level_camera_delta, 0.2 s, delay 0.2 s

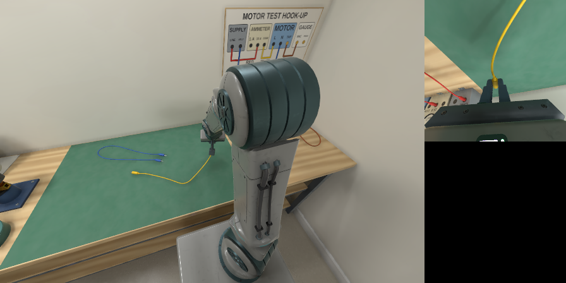R 0 515 534, -2 86 50, -100 0 -4, 12. Base. Camera 609, 0 70 72, 100 0 0

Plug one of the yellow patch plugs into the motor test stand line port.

R593497522500491499488 B500500500
